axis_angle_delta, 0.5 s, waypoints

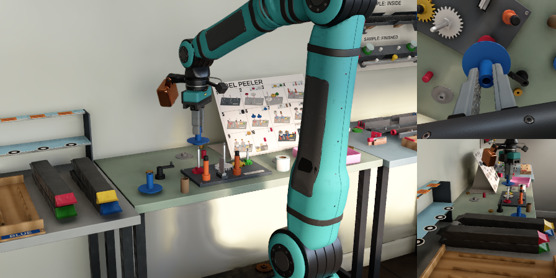R 481 193 143, 0 0 -100, -87 50 0, 16. Camera -1042 405 568, 95 -15 -28, -16 -99 -1

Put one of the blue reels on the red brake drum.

position: 0.0 0.1 -2.6; rotation: 0.51 -0.75 0.42 0.1; gripper: 0.0
